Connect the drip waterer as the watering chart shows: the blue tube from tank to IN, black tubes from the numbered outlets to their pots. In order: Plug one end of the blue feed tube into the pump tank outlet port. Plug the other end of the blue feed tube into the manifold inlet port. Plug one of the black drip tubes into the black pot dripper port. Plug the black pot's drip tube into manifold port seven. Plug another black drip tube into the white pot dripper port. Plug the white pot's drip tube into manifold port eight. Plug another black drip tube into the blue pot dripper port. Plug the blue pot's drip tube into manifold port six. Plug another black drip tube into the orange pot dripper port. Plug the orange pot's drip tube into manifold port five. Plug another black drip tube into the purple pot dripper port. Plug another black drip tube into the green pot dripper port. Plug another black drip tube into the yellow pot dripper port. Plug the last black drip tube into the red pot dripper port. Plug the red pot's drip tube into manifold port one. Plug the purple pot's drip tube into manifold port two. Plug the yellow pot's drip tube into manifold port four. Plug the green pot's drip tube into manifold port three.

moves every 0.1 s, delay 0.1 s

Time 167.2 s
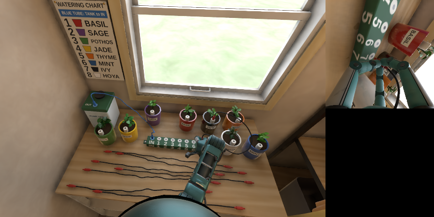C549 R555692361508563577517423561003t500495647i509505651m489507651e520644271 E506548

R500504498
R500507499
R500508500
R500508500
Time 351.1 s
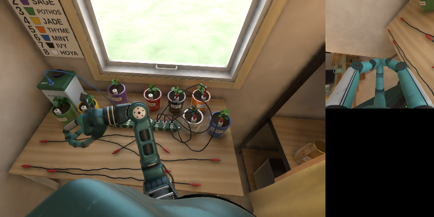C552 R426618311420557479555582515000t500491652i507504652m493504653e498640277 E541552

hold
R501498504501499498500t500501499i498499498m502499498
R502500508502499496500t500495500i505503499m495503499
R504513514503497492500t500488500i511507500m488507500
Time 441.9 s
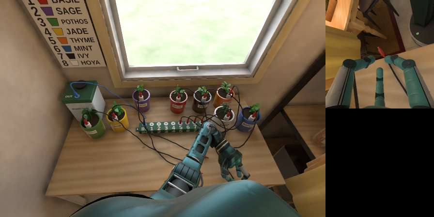C552 R583679296543572445456570557028t500478653i519511653m481511653e518634283 E460552

hold
hold
hold
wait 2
R503504495502503501500
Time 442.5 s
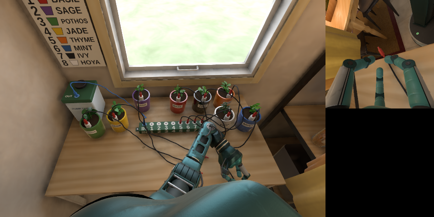C552 R583679296543572445456570557028t500478653i519511653m481511653e518634283 E460552

R506509490504507503500
R508511487504508503500
R509511488504508503500
R508511488504508503500
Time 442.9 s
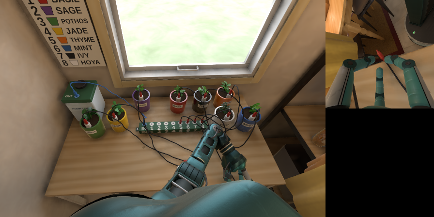C552 R585683293536576445459565564028t500478653i519511653m481511653e521632283 E460552

R508511488504507502500
R506511489503504501500
R505511491501502501500
R503509494
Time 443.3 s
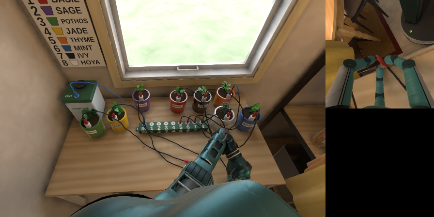C552 R588688288529579446463561570028t500478653i519511653m481511653e526631283 E460552

R502506496
R500505498
hold
Rm496502502
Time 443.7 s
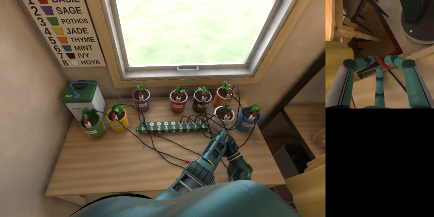C552 R589690287529579446464561570025t500478653i519511653m484509651e528630283 E460552

Rm495503503
Rm494503503
Rm493504503
R499503499500500500500
R499503499501502497500m492505503
R498502500503503493500m491505503
hold
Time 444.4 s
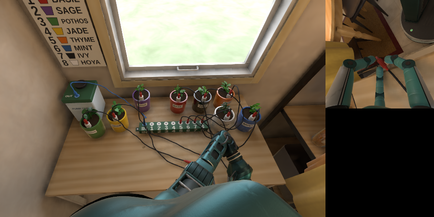C552 R589690287530579447466561571025t500478653i519511653m484509651e527630283 E460552

R500501501501501498500m491505504
R500501501m491505503
Rm491505503
Rm491505503
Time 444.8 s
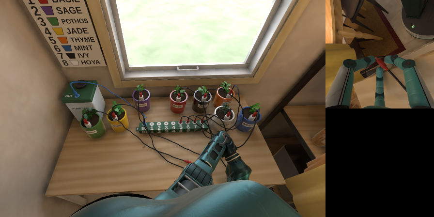C552 R589690287533579448471561574027t500478653i519511653m482510652e526631282 E460552

Rm490506503
hold
R501502501
hold
Rm490506503
Rt500503500i497498500m497502502
Rt500505500i495497500m502499501
Rt500505500m503498501
Rt500505500i495497500m504498501
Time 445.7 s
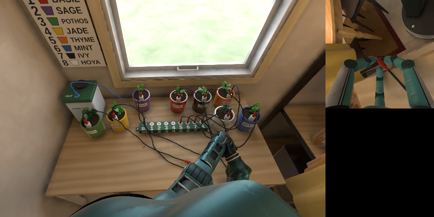C552 R589690287533579448471561574023t500481653i517510653m483510652e526631282 E460552

Rt500505500i495497500m504498500
Rt500505500i495497500m505497500
Rt500503499i495497498m504497498
Rt500512493i483490488m517490489
